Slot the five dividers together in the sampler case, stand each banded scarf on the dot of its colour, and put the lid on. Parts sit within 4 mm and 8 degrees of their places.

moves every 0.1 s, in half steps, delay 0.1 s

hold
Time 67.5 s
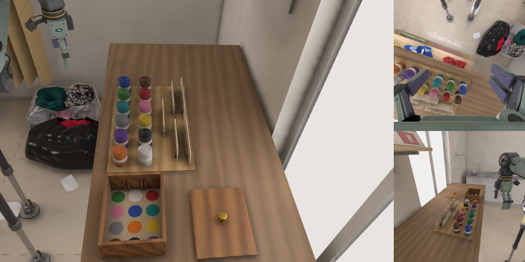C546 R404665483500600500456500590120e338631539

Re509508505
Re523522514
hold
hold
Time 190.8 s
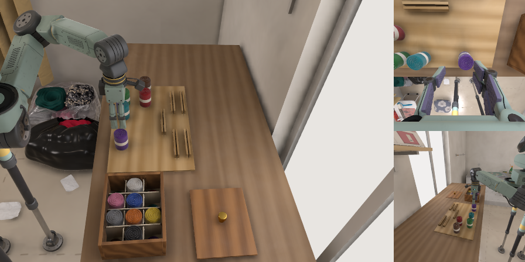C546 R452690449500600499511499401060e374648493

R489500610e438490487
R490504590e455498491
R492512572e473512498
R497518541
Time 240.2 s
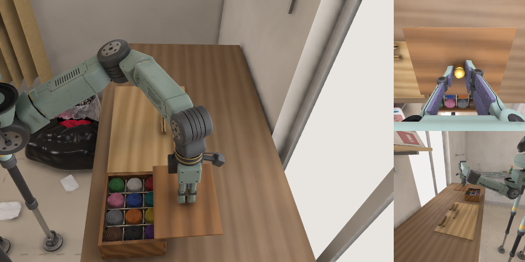C546 R502683370501600500511500401024e454636448

R386500496500500503500e472492537
R394502496e490520531
R414512497e499530523
R442522498
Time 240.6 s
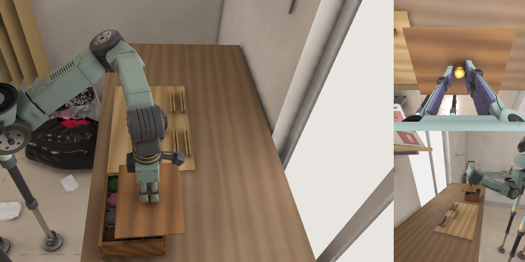C546 R480684369501600500511500401024e451638454

R467526499
R486522498
hold
R500504500
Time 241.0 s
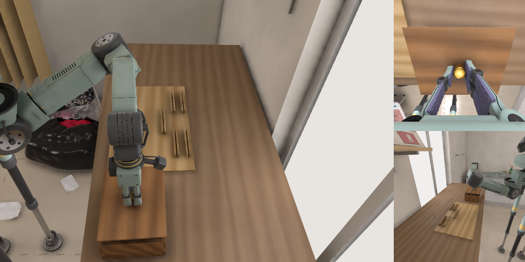C546 R474688369500600500511500401024e451640456

hold
hold
R500504500
R500508500
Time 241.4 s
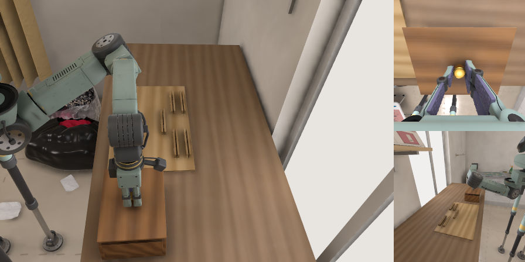C546 R474690369500600500511500401024e451640456

R500512500
R500514500
R500512500
R500508500
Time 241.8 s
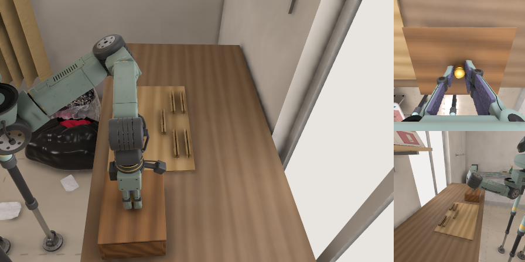C546 R474693369500600500511500401024e451642456

hold
R500502500500502500500
hold
hold
R500498500500500500500
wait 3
R500500500500500500512
hold
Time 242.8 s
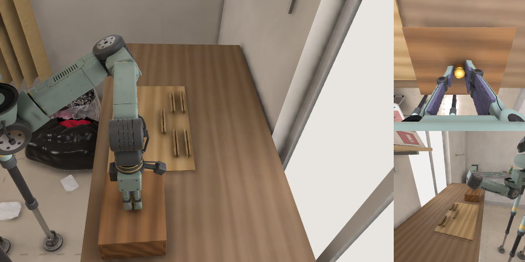C546 R474693369500600500511500401024e451642456

hold
hold
hold
R500492500
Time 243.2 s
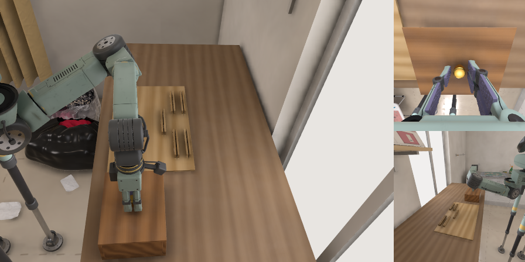C546 R474693369500600500511500401036e451642456

R500482500500500500524
R500460500
R500438500
R487424500
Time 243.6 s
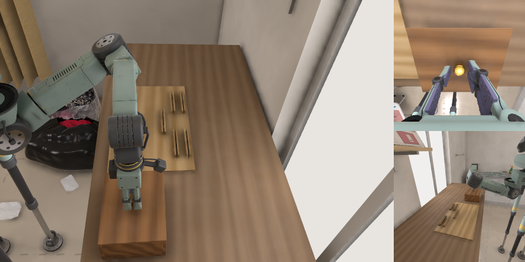C546 R474687369500600500511500401043e450638455

R471422497
R447440495
R427462491
R420480490e487484503
